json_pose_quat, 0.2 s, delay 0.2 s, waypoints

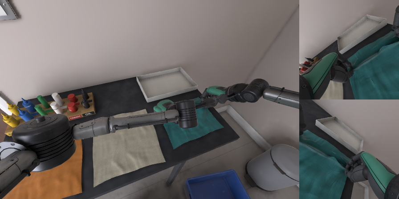R 491 -341 33, 4 6 -100, 97 23 5, 0, tips 17 42 123, 22 55 122, 4 45 115, -10 42 60, -22 40 55. L 442 -142 35, 6 -4 -100, -97 -25 -5, 0, tips 18 -42 123, 22 -56 124, 4 -44 114, -10 -40 66, -21 -39 60. Base. Head -9 41. Camera 130 -12 510, 67 -11 -74, -15 -99 2
{"right": {"position": [0.491, -0.341, 0.033], "rotation": [0.004, -0.620, -0.784, -0.036], "gripper": 0.000, "thumb": [0.017, 0.042, 0.123], "index": [0.022, 0.055, 0.122], "middle": [0.004, 0.045, 0.115], "ring": [-0.010, 0.042, 0.060], "little": [-0.022, 0.040, 0.055]}, "left": {"position": [0.442, -0.142, 0.035], "rotation": [0.003, -0.788, 0.614, -0.036], "gripper": 0.000, "thumb": [0.018, -0.042, 0.123], "index": [0.022, -0.056, 0.124], "middle": [0.004, -0.044, 0.114], "ring": [-0.010, -0.040, 0.066], "little": [-0.021, -0.039, 0.060]}, "base": [0.000, 0.000, 0.000], "head": [-0.149, 0.721]}

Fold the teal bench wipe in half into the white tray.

{"right": {"position": [0.491, -0.342, 0.058], "rotation": [0.007, -0.618, -0.786, -0.031], "thumb": [0.018, 0.055, 0.118], "index": [0.021, 0.045, 0.118], "middle": [0.005, 0.041, 0.112], "little": [-0.021, 0.040, 0.055]}, "left": {"position": [0.443, -0.142, 0.059], "rotation": [-0.002, -0.788, 0.615, -0.030], "thumb": [0.019, -0.055, 0.118], "index": [0.021, -0.045, 0.119], "middle": [0.005, -0.041, 0.112]}, "head": [-0.151, 0.720]}
